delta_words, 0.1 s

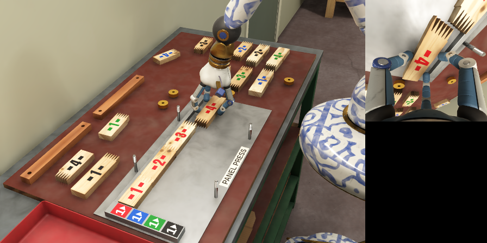R 54 679 1033, -18 98 9, -88 -20 43, 58, tips 0 -40 147, 31 19 146, -31 19 146. Base. Camera 722, -2 58 81, 100 3 0

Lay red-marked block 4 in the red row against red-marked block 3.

R left 6 up 3 away 3 tipaway 2 tipleft 3 open 2t500501500i502500500m499501500
